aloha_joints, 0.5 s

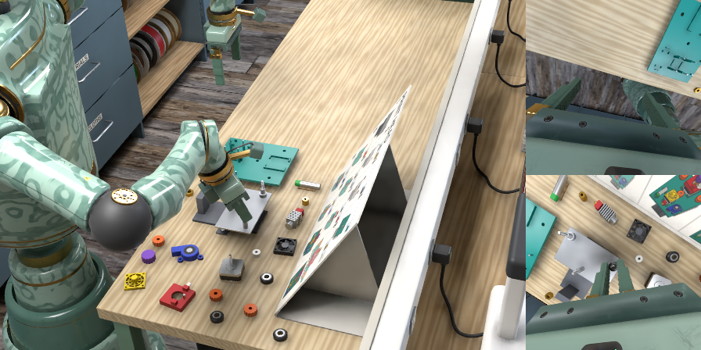R joints 84 40 -97 114 83 -82 79, 467 -122 71, 30 14 -94, 42 -91 0, 15. L joints 95 65 -92 113 121 -105 64, 432 317 151, 1 0 -100, -29 -96 0, 110. Torso joints 358. Base. Camera 563 -1274 1055, -3 79 -61, 100 -1 -6
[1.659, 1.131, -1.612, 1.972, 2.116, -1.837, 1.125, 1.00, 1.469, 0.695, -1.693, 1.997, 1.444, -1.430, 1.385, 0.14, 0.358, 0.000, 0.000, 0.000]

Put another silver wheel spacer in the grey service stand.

[1.659, 1.131, -1.612, 1.973, 2.116, -1.837, 1.125, 1.00, 1.441, 0.691, -1.699, 1.984, 1.407, -1.411, 1.380, 0.09, 0.358, 0.000, 0.000, 0.000]
